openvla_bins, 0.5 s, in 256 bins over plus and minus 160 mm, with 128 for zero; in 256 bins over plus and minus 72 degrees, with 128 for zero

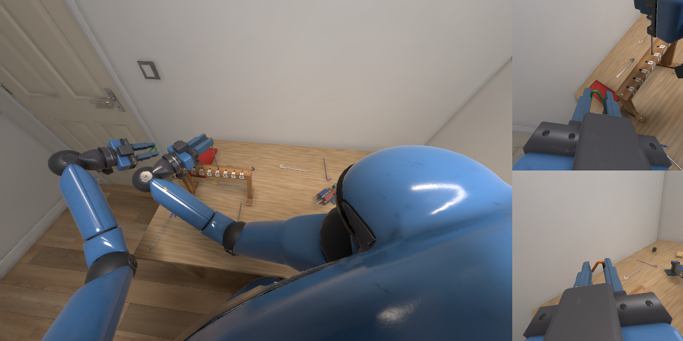R -178 -108 611, 62 -60 50, 78 48 -40, 26. L -392 -78 647, 56 -27 79, 42 91 1, 26. Base. Head -33 50. Camera 1538, 0 -64 -77

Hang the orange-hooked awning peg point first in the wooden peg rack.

128 153 157 128 128 128 1 128 128 128 128 128 128 0 128 128 128 128 128
